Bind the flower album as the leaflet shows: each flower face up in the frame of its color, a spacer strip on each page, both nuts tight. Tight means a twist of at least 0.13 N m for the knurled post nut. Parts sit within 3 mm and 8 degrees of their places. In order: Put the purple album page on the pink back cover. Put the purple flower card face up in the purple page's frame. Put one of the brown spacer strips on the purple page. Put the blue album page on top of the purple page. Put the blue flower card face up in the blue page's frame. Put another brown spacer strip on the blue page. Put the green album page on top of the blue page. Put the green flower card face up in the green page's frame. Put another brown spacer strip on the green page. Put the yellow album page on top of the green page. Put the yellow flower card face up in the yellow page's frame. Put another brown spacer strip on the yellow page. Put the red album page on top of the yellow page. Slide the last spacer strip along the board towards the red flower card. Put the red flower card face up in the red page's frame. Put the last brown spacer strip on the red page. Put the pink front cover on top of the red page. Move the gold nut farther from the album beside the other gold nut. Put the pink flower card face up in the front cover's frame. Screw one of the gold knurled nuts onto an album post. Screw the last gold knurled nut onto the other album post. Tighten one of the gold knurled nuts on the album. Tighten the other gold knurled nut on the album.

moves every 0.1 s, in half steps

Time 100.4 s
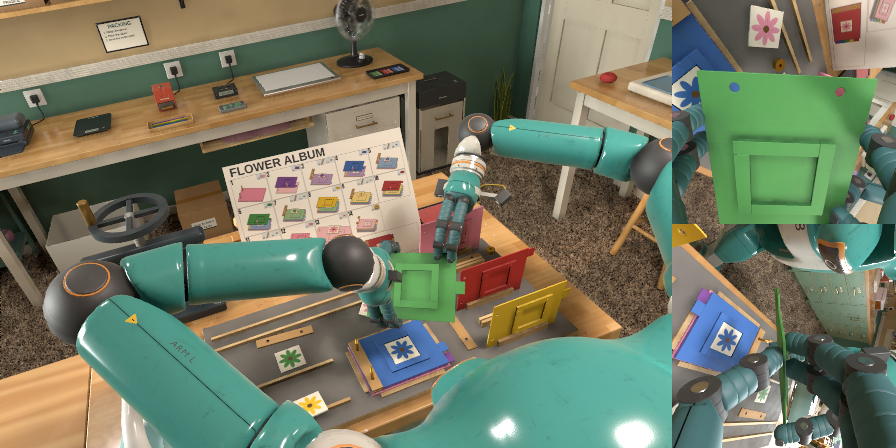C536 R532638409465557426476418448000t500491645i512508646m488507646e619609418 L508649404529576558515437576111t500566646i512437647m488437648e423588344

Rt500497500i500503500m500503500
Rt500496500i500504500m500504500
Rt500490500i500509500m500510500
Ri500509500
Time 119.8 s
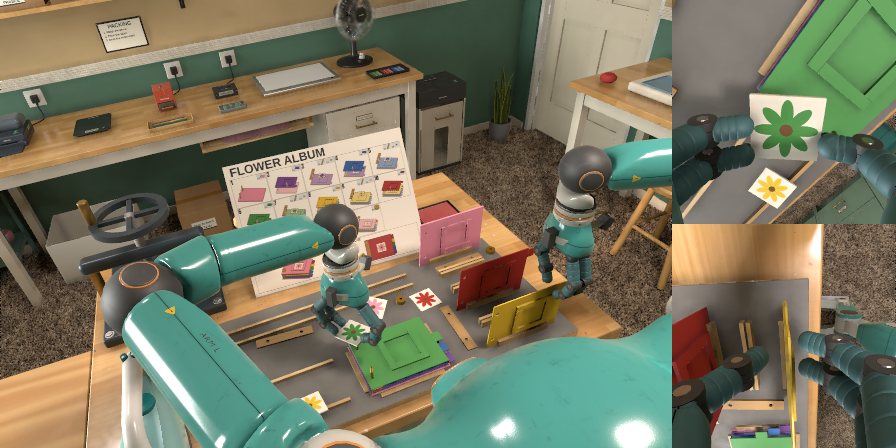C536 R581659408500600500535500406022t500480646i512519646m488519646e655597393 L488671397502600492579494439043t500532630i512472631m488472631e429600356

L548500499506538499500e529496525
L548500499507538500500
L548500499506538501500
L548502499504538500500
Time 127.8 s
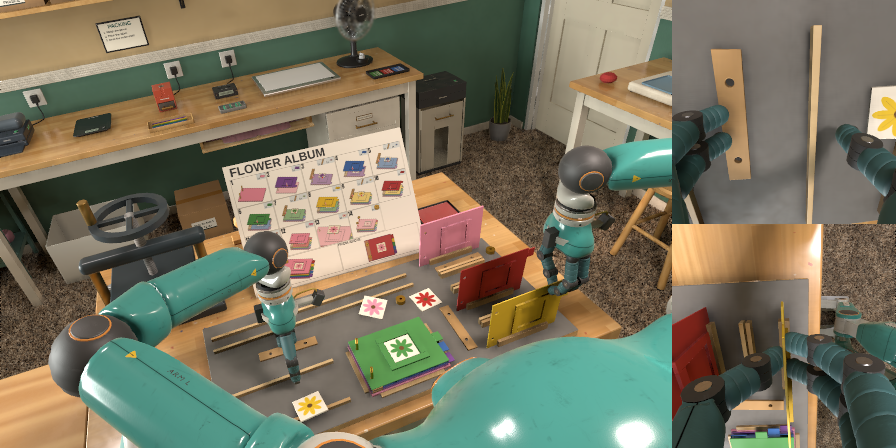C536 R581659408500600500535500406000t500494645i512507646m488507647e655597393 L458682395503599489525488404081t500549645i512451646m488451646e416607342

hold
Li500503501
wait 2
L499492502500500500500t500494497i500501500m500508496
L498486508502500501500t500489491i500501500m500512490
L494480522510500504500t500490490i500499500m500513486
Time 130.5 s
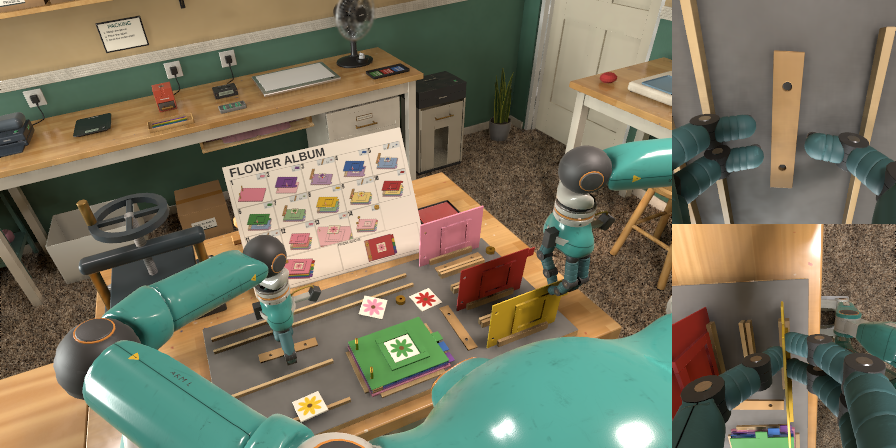C536 R581659408500600500534500406000t500494645i512507646m488507647e655597393 L455685404500600501529501404030t500523630i512473631m488479630e417610342

L500518500t500499500i500505499m500500501
L500512500t500500499i500505499m500501500
Lt500499499i500506499m500502499
Lt500500501i500504500m500499500
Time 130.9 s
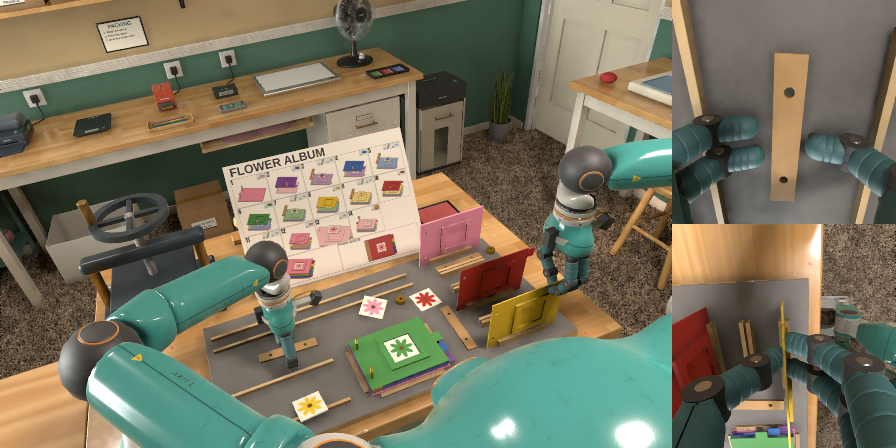C536 R581659408500600500534500406000t500494645i512507646m488507647e655597393 L456688404500600501529501404029t500523629i512475630m488479630e417611343

Lt500500501i500501500m500501500
Lt500498500i500502500m500501500
Lt500500501i500501500m500499500
hold
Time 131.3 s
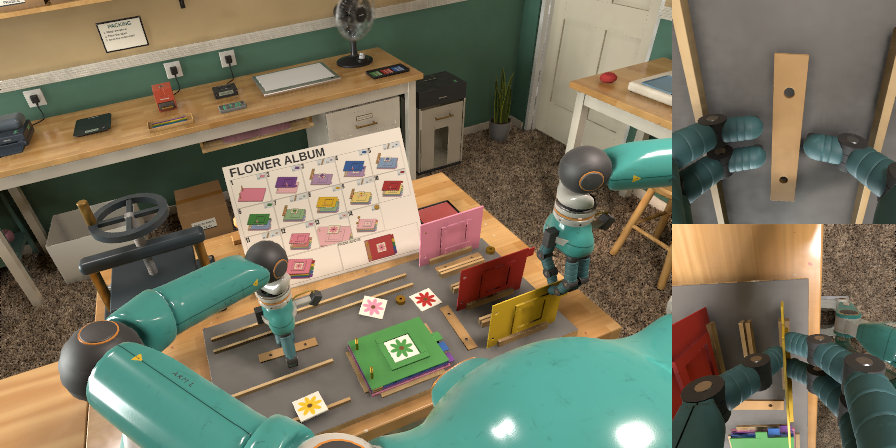C536 R581659408500600500535500406000t500494645i512507646m488507647e655597393 L456688404500600501529501404026t500522629i512478630m488480630e417611343

Lt500495500i500505500m500504500
Lt500490500i500511500m500507500
Lt500499500i500501500m500501500
Lt500498499i500501499m500502499
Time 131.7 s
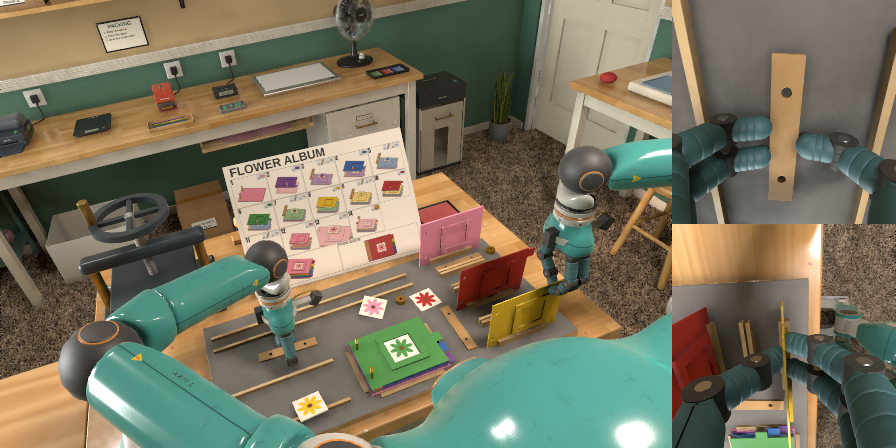C536 R581659408500600500535500406000t500494645i512507646m488507647e655597393 L456688404500600501529501404016t500517629i512484631m488484630e417611343

Li500500499
Lt500498499i500502499m500502499
Lm500502500
Lt500498500
hold
Li500501500m500502500
Lt500498499i500502500
hold
Lm500503499
hold
L500498500i500501500
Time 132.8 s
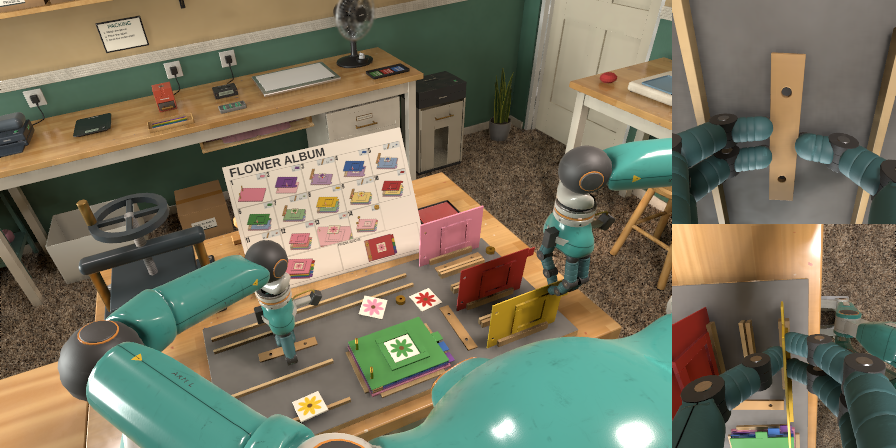C536 R581659408500600500534500406000t500494645i512507646m488507647e655597393 L456688405500600501529501404015t500516629i512485630m488485630e417611343

L500492500
L501482498500498500500
L506468499500494500500
L514448497500484500500
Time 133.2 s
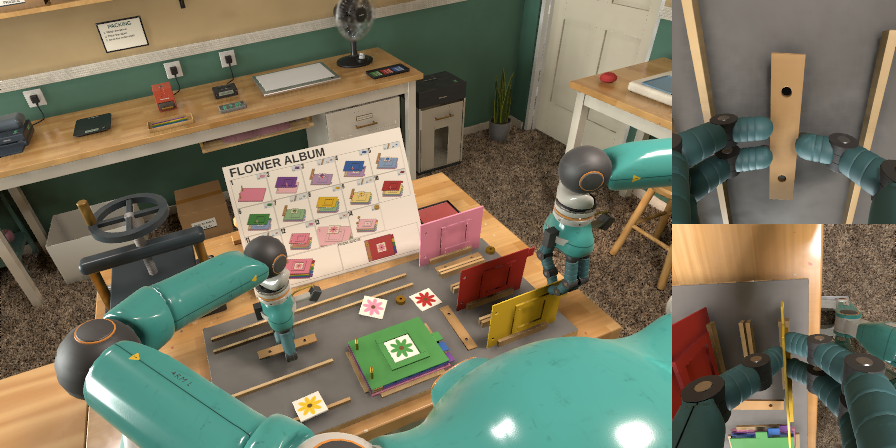C536 R581659408500600500535500406000t500494645i512507646m488507647e655597393 L456684404500600501531501405014t500516629i512485630m488485630e417609342

L523436493500474500500e504462500
L529444492498466499500
L531462491499462497500
L534482490499462497500
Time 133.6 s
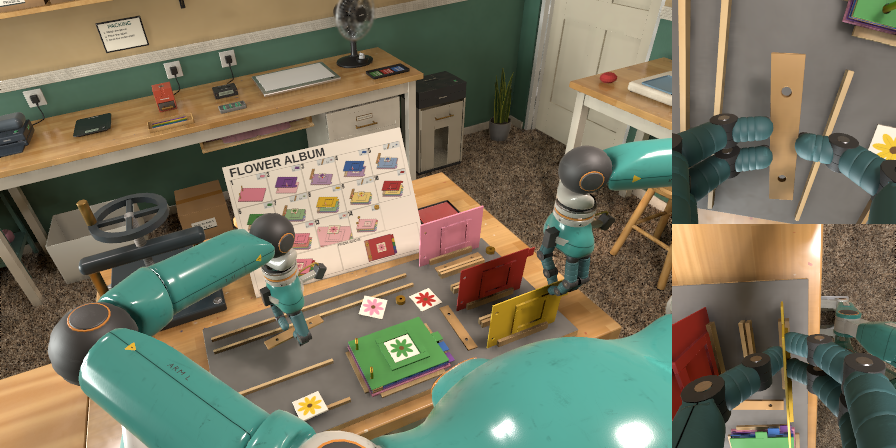C536 R581659408500600500535500406000t500494645i512507646m488507647e655597393 L462673403500600501552501415014t500516629i512485630m488485630e418603343

L533496492498462499500
L533500492498462499500
L533500492499462497500
L534500490501462498500
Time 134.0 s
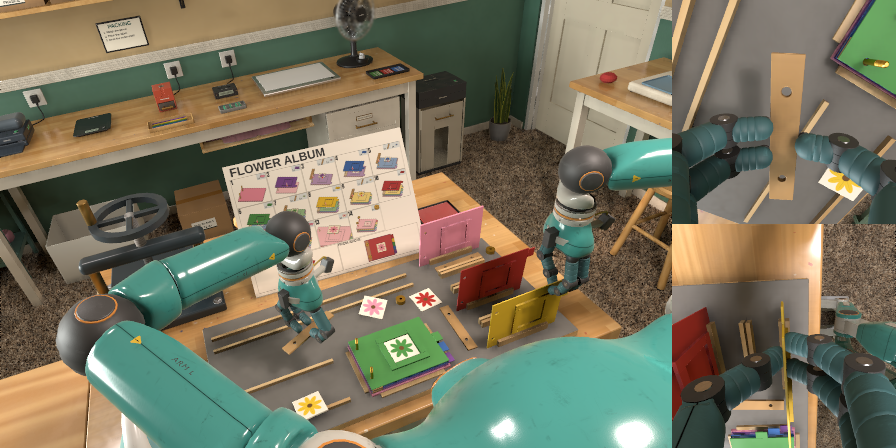C536 R581659408500600500534500406000t500494645i512507646m488507647e655597393 L469672401501600501574500433014t500516629i512485630m488485630e419602345

L532500489501462498500
L531500491499460497500
L533502492499460497500
L533500492498462499500e512492515
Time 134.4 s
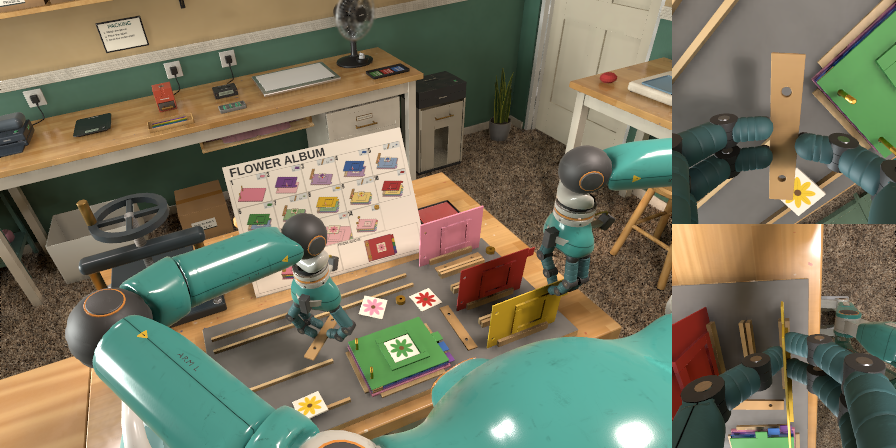C536 R581659408500600500534500406000t500494645i512507646m488507647e655597393 L476672399502600501590499457014t500516629i512485630m488485630e421602348

L532500489498462499500e513490513
L534500490499462497500e513494513
L533500492499462497500
L531502491499462497500
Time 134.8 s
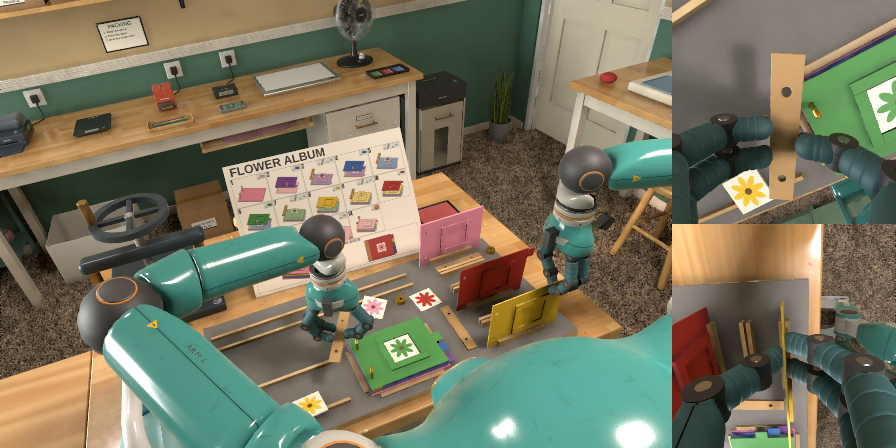C536 R581659408500600500535500406000t500494645i512507646m488507647e655597393 L483672397502600501599498484014t500516629i512485630m488485630e424601351

L534500490498462499500
L534500490498460499500
L534502490499460497500
L531506491499462497500
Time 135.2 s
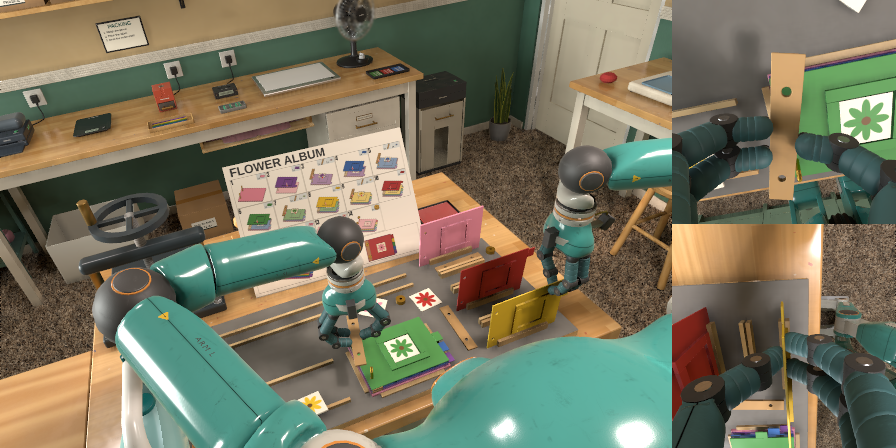C536 R581659408500600500535500406000t500494645i512507646m488507647e655597393 L489673395503600501599497510014t500516629i512485630m488485630e427600354

L529508492498466499500
L522508495498474499500
L514506497499482497500
L507504497
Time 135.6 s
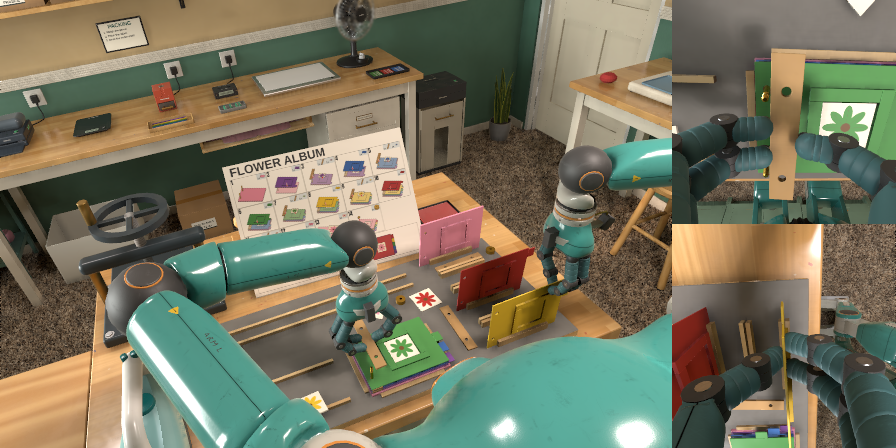C536 R581659408500600500535500406000t500494645i512507646m488507647e655597393 L495674394503600501595496532014t500516629i512485630m488485630e429601357

L503502499500498500500
hold
hold
hold
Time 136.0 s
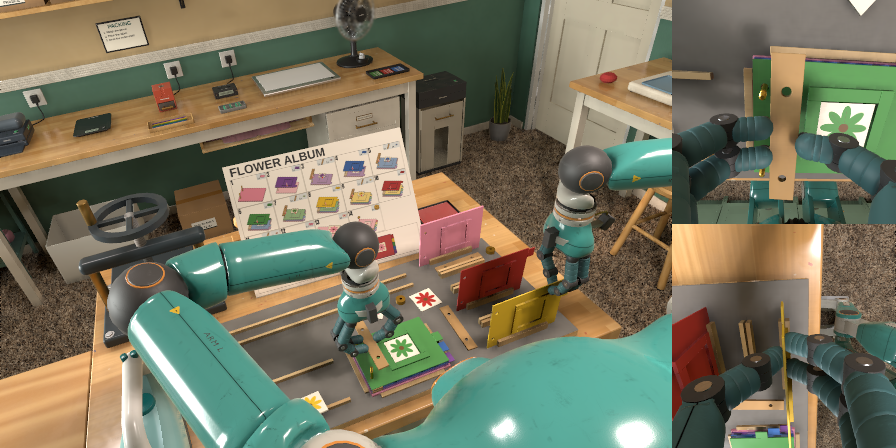C536 R581659408500600500535500406000t500494645i512507646m488507647e655597393 L495674394504600501594496534014t500516629i512485630m488485630e430601357

L493500493
L487500487502502501500
L487500487
L487500490
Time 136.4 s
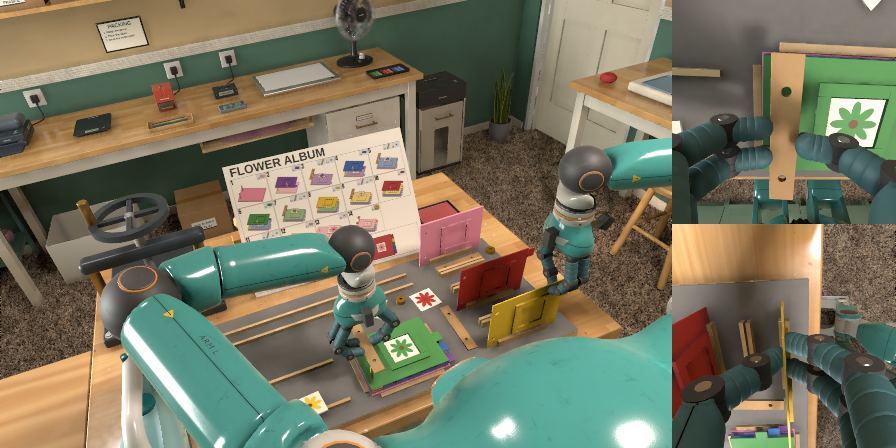C536 R581659408500600500535500406000t500494645i512507646m488507647e655597393 L493674392503600502594496533014t500516629i512485630m488485630e428601355

L491500492e494492491
hold
L498502499
L500504500
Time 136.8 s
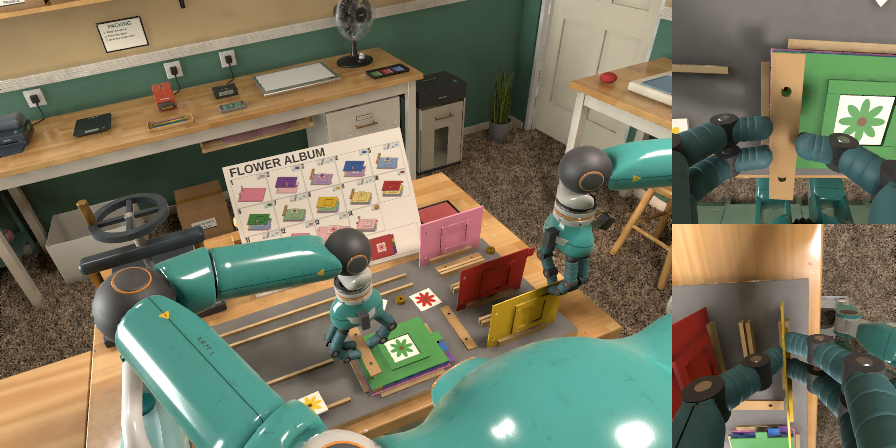C536 R581659408500600500534500406000t500494645i512507646m488507647e655597393 L492674391503600502594496533014t500516629i512485630m488485630e427600354

L500508500
L500508500
L500508500502500501500
L500510500
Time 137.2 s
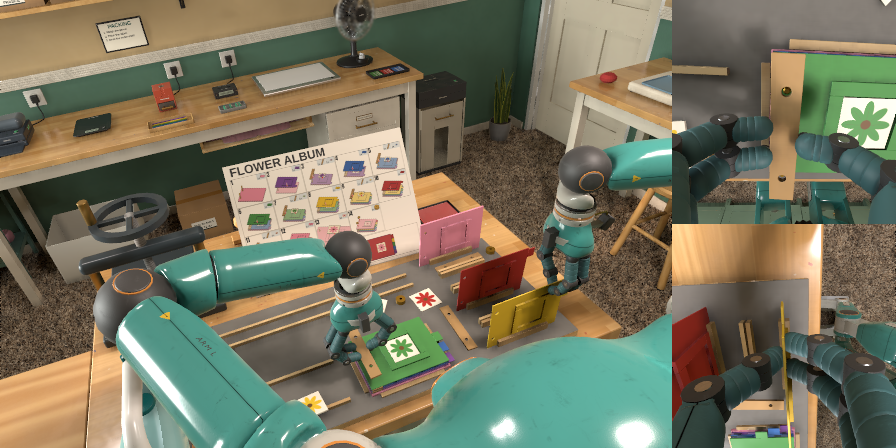C536 R581659408500600500535500406000t500494645i512507646m488507647e655597393 L492676391503600502594496533014t500516629i512485630m488485630e427601354

L500516500
L500522500
L500526500
L500524500
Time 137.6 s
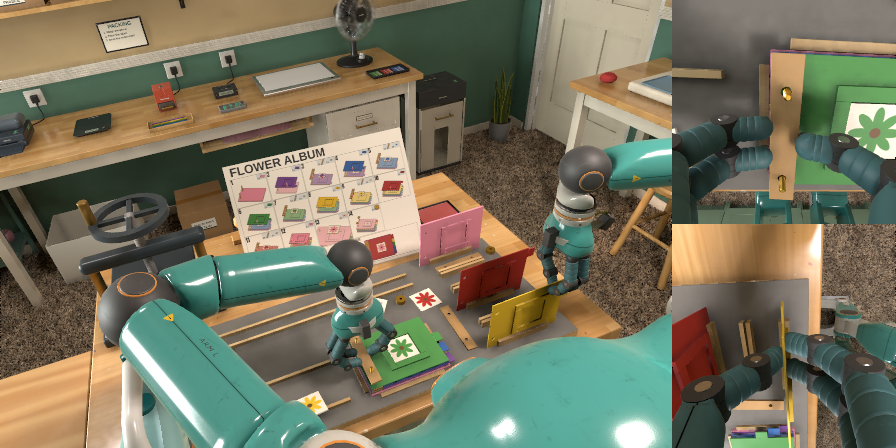C536 R581659408500600500535500406000t500494645i512507646m488507647e655597393 L492680390503600503594497533014t500516629i512485630m488485630e427604355

L500514500
hold
L500500500
hold
Lt500499500m500502500
R500492500 L499502502m500501500
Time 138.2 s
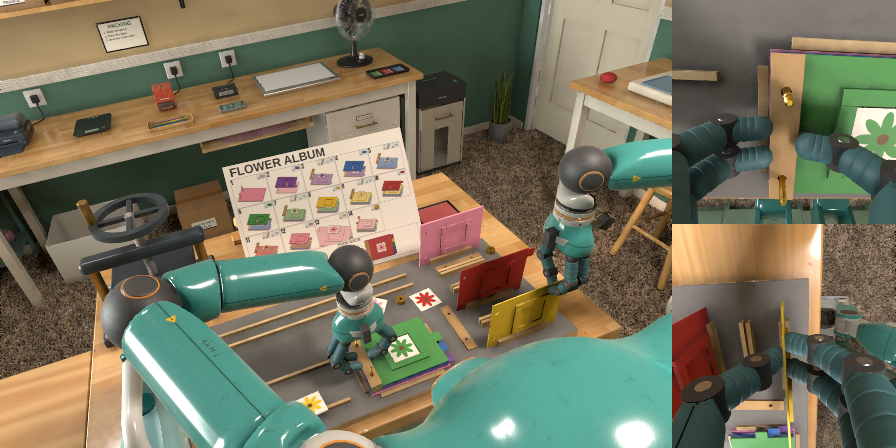C536 R581659408500600500535500406000t500494645i512507646m488507647e655597393 L492682390503600503594497533014t500516629i512485630m488485630e427605355

R500480500 Lt500501500i500499500m500499500
R500458500 L500500500t500502500i500497500m500497500
R500438500 L500498500t500504500i500496500m500496500
R500414500 Lt500511500i500489500m500489500
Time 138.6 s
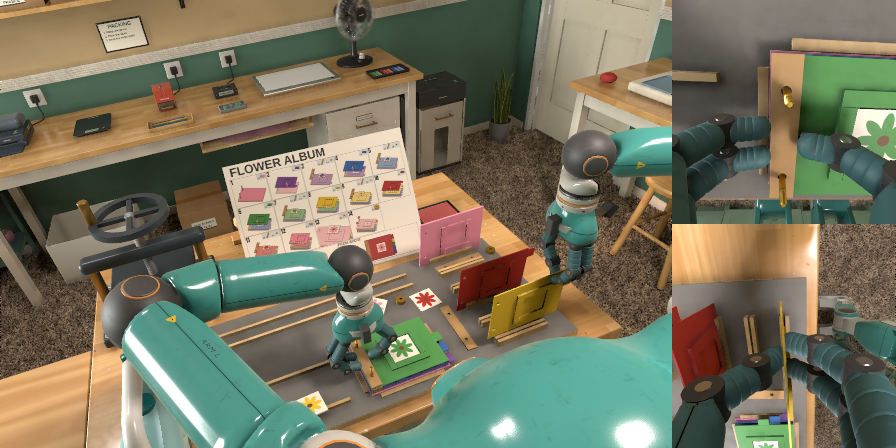C536 R581651408500600500534500406000t500494645i512506646m488507647e655595393 L492682391503600503594497533018t500518629i512483630m488483630e427605355

R498400499 L500496500t500517504i500482506m500482505
R493404500497502501500 L500486500t500518510i500476516m500476516
R486422501492506502500 L500474500t500526515i500473515m500473515
R471456501483514504500 L498458499501500498500t500527512i500474509m500474509
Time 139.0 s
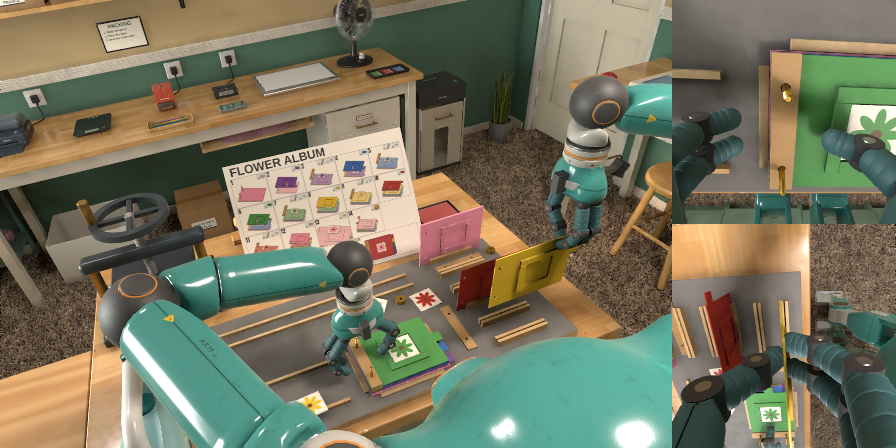C536 R580633408499600499533499406000t500494645i512506646m488507647e652591394 L492680391503600503594496533057t500536636i512461641m488462641e427603354

R458486503477520507500 L498444496504496498500t500528506i500474502m500474502
R450504505473522509500 L496440495509488494500t500524502i500481501m500481501
R449510504470524510500e471508529 L493442493512480491500m500489501e477464460
R447512502470524507500 L491444492518476490500t500508499i500492500m500492500
